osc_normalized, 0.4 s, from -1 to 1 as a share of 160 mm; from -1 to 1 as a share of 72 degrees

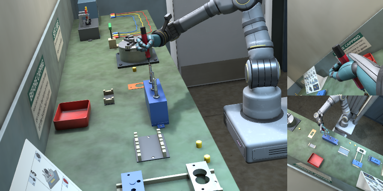R 441 -82 245, 4 100 0, 100 -4 -1, 0, tips 12 36 104, 18 43 105, 4 42 105. Base. Camera 513 1243 685, -3 -90 -42, -99 8 -11

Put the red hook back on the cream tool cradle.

[0.000, 0.007, -0.001, 0.000, 0.000, 0.000, 1.00, 0.000, 0.000, 0.000, 0.001, 0.007, 0.001, 0.000, 0.000, 0.000, 0.000, 0.000, 0.000]
